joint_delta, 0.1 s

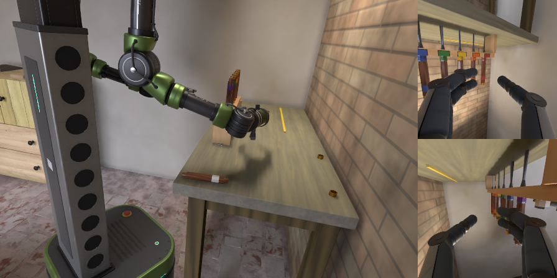R joints 51 -12 84 -81 55 -28, 463 -335 901, 73 67 -13, -68 73 -7, 36, tips 0 -27 146, 12 26 147, -12 26 147. L joints -43 -19 92 -92 -59 7, 482 42 900, 90 -38 -19, 40 92 4, 35, tips 0 27 146, 12 -26 146, -12 -25 147. Torso joints 698. Base. Camera -363 -863 1181, 68 61 -39, 69 -72 8

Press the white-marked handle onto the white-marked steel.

R515466519542392442499t500500500i500500500m500500500 L500500500500500500501t500500500i500500500m500500500 B500500500
